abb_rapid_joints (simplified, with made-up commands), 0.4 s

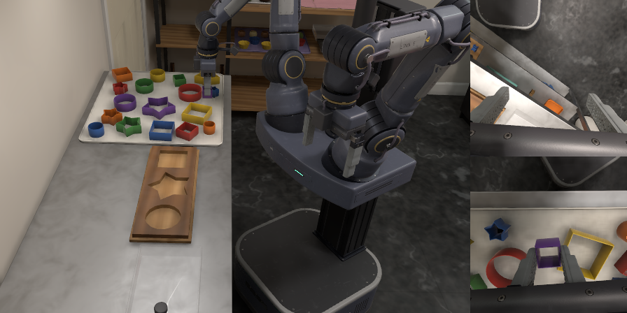R joints 4 -8 -24 131 -28 49 17, 247 -360 78, 1 0 -100, 47 88 0, 32. L joints -16 0 -17 88 -20 92 -2, 372 327 291, 0 0 -100, 0 100 0, 110. Torso joints 437. Base. Camera 953 841 833, -46 -66 -60, -84 54 4
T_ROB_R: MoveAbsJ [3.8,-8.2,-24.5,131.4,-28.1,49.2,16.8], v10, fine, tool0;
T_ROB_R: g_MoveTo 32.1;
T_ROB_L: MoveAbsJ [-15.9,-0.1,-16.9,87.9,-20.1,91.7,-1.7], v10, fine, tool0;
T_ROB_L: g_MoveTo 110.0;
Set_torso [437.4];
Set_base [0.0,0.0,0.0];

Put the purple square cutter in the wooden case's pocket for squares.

T_ROB_R: MoveAbsJ [-3.8,-0.2,-13.6,124.1,-24.4,55.1,32.5], v300, fine, tool0;
T_ROB_R: g_MoveTo 26.3;
Set_base [0.0,-0.1,0.0];
